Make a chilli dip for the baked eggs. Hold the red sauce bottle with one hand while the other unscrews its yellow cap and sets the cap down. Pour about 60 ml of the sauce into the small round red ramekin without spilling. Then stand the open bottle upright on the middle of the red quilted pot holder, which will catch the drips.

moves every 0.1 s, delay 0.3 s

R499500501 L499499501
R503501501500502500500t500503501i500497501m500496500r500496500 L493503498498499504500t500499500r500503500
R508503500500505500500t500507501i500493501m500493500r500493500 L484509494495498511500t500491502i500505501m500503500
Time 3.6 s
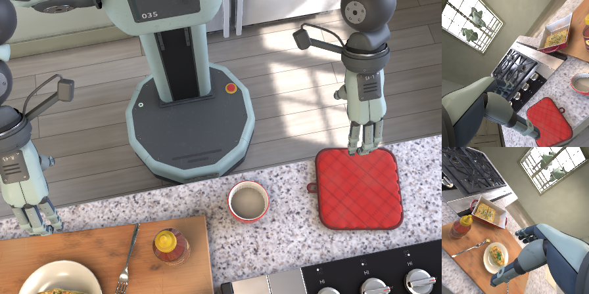C571 R435659289499600499520499402081t513490603i518589604m503590605r489590602e392626365 L548670322500600500481500598081t513510603i518411604m503411605r489410602e563632407

R513504500500507500500t500510501i500490501m500490500r500490500 L477514490493497517500t500499500i500502500m500502500r500501500
R517505499500509500500t500506500i500490500m500489500r500490500e520496499 L473517488492496520500t500500501i500501500m500502500r500501500
R518506499500510500500t500504500i500496500m500495500r500495500e523496499 L470519487491496522500i500499500m500501500
R518506500500510500500t500503500m500499500r500496500 L469520487491496523500
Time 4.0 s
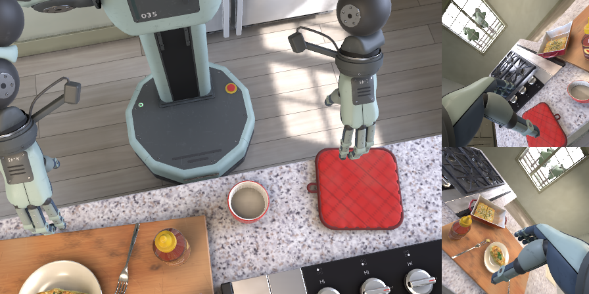C571 R437660288500600500515500401078t513494604i518584606m503585605r490585602e394625365 L543673320490599495479502598081t513506604i518414605m503412605r490413602e565634407

R517507499500511500500t500512501i500495501m500498500 L468520487491496523500
R518508499500511500500t500502500i500499500m500498500e529499498 L468520487491495523500
R519509499500511500500t500504500i500499500e532499501 L468520487491495522500
R519508499500512500500t501512500i500494500m500495500e533500501 L468521487491496522500
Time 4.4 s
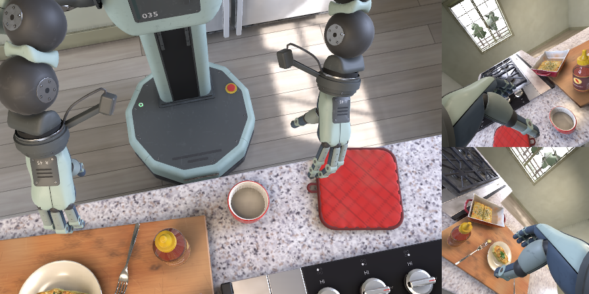C571 R445662288499600500501500400065t513500605i518578606m503578605r490577602e402624364 L530680313461590482471507596081t513508604i518413605m503413605r490413602e572643405

R518509499500512500500t500499500i500502500m500499500e533503498 L469522487490496523500
R518510499500511500500i500501500m500501500e533506498 L469523487490496523500
R517510499500511500500i500503499m500502500e532508498 L469524487491495522500
R516509499500511499500t500496499e531509498 L468524487491495522500
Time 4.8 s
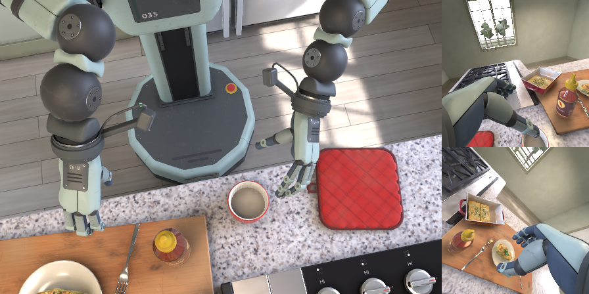C571 R453666287499600500484500401051t513510605i518573606m503574605r490576602e415623364 L517688306438571468463509592081t513508604i518414605m503413605r490413602e577653401

R514509499500510499500e528511495 L468524487491496523500
R512510499500509500500e526514493 L469525487491496523500
R510510499500508500500e524515493 L471526486491495522500
R509510499500508500500e523515494 L471527486491495522500
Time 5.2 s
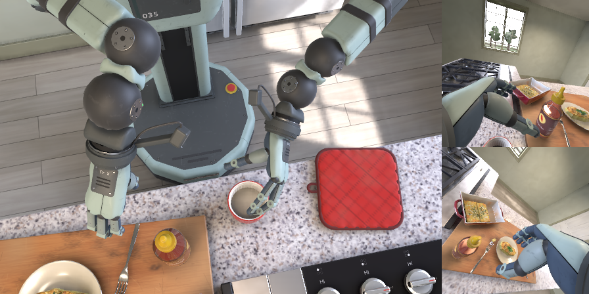C571 R461670286500600500469500405059t513504605i518575605m503575605r490576602e428626364 L504697300422543455454508588081t513508604i518414605m503413605r490413602e578664393

R508510500500507500500e520514495 L473526488491495522500
R506510501500507500500e517513495 L475525489491495520500
R504510502500506500500 L479523491492496516500
R501509502500506500500 L482520493494498511500
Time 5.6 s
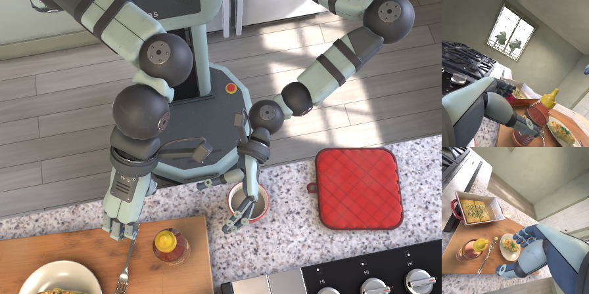C571 R466674285500600500458500409060t513503604i518575605m503575605r490576602e437631362 L492708293416512447447504585081t513508604i518414605m503413605r490413602e573682379

R499507502500504500500 L488513496497499507500
L494505498
hold
L499498501499500500500
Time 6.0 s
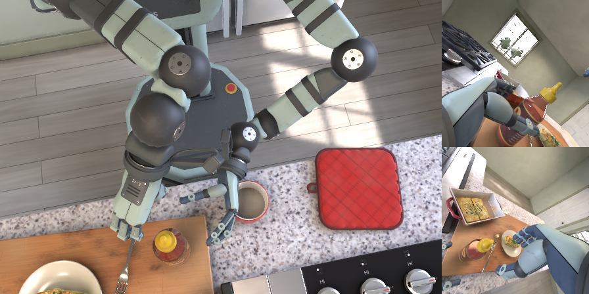C571 R468678285500600500450500413060t513503604i518575605m503575605r490576602e443635361 L485717288418490443443500582081t513508604i518414605m503413605r490413602e562700368

hold
hold
R499500501
hold
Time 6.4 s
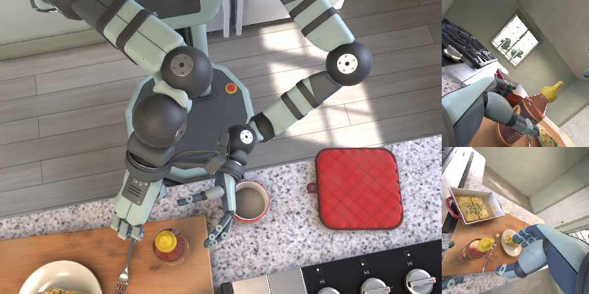C571 R468679285500600500450500413060t513503604i518575605m503575605r490576602e443635361 L484717288419488443442500582081t513508604i518414605m503413605r490413602e559703367

L498499502
L498498502
L498499502
hold
hold
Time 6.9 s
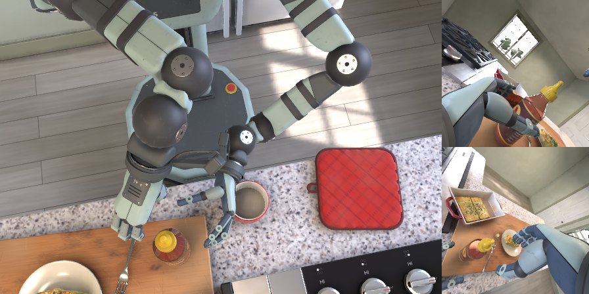C571 R468679285500600500450500413060t513503604i518575605m503575605r490576602e443635361 L484717288419488443442500582081t513508604i518414605m503413605r490413602e559703367

hold
R498500502 L490502494
R497501502499501500500 L481506486
R496502502 L475507481
R496502502e499498502 L473506480
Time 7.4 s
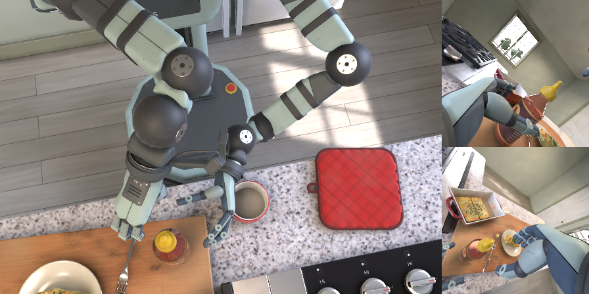C571 R468679285500600500450500413060t513503604i518575605m503575605r490576602e444635361 L484717288419488443442500582081t513508604i518414605m503413605r490413602e559703367

R497501502e500497504 L474504482
R498501503e501498503 L476502485t500497500i500502500m500502500r500502500
R498501503e500500501 L481501489t500494500i500506500m500505500r500505500
R498501503e500500501 L485501492t500491500i500509500m500508500r500508500
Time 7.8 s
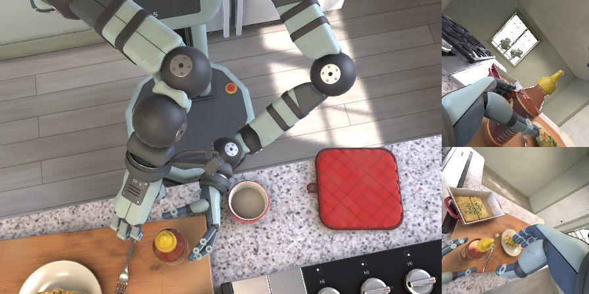C571 R467680285500600500449500414060t513503604i518575605m503575605r490576602e442634361 L476720280419488443442500582081t513508604i518414605m503413605r490413602e550705362

L491500496t500490500i500499500m500510500r500510500
Lt500489500m500511500r500511500
Lt500488500m500512500r500511500
Lt500488500m500512500r500511500
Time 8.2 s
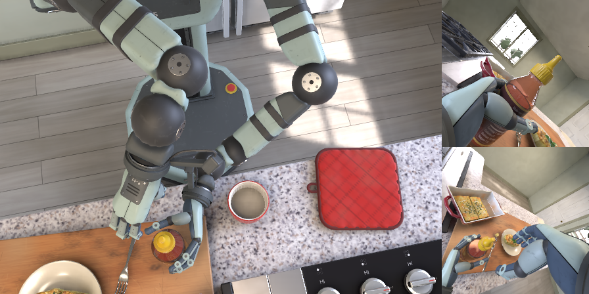C571 R467680286500600499449499414060t513503604i518575605m503575605r490576602e442633363 L468721274419488443442500582071t513502604i518419605m503418605r490418602e542707358

Lt500488500m500512500r500511500
L499499501t500494500i500505501m500501500r500499500
Lt501479496i499514502m500503498r500497500
Lt502465490i499522502m500507497
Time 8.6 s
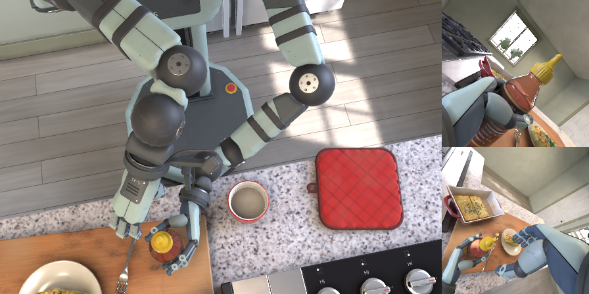C571 R467680286500600500449500414060t513503604i518575605m503575605r490576602e442633363 L467721274419489443442500582055t513490604i518414605m503431605r490430602e541707358

Lt503462487i499521501m500511497r500504499
Lt503464487i500520500m500514497r501508499
Lr501509499
Lm501514497
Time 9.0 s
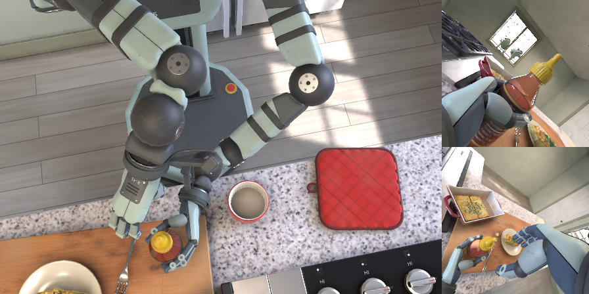C571 R467680286500600500449500414060t513503604i518575605m503575605r490576602e442633363 L467721274419489443442500582047t513486604i517421606m503432605r489428602e541707358

Li499515500r500508499
hold
Lr500506500
hold
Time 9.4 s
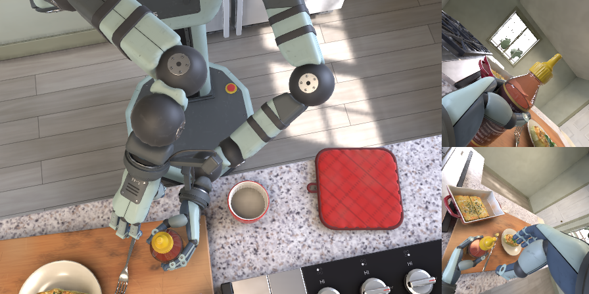C571 R467680286500600500449500414060t513503604i518575605m503575605r490576602e442633363 L467721274419488443442500582043t513485604i518425606m503433605r490431602e541707358

hold
R498500502
hold
hold
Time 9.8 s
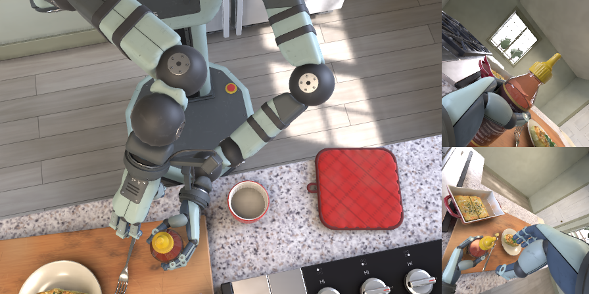C571 R467680286500600500449500414060t513503604i518575605m503575605r490576602e442633363 L467721274419489443442500582043t513485603i517425606m504433605r489431602e541707358

hold
R500511501 L496492510
R501523501 L493486519
R500532502 L490486524
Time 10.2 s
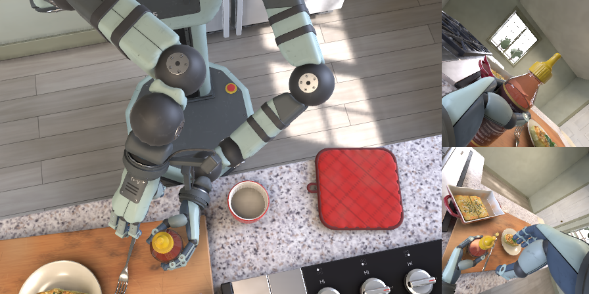C571 R466680286500600500449500414060t513503604i518575605m503575605r490576602e441632363 L467721274419489443442500582043t513485603i517425606m504433605r489431602e541707358

R499533503t500503500i500497500m500498500r500498500 L490492523
R499530502t500504500m500499500r500497500 L493497516i501514501m500511497r500501500
R499524501t500512500i500494500m500497500r500497500 L497498507
R500514501t500501500i500499500
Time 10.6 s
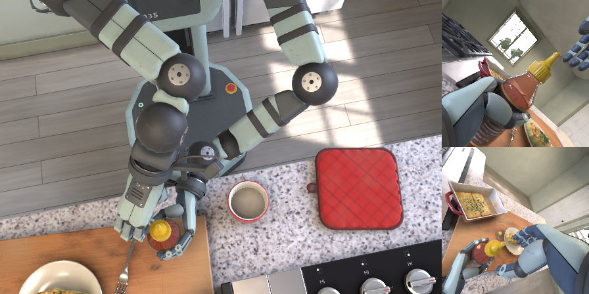C571 R467688286500600500449500414060t513503604i518575605m503575605r490576602e439633361 L465718280419489442442500581041t512483603i517426605m504435605r489432602e542705358

R500505502 Lt504467489r501505499
L499498501500500499500
L499498502
Lr500503500
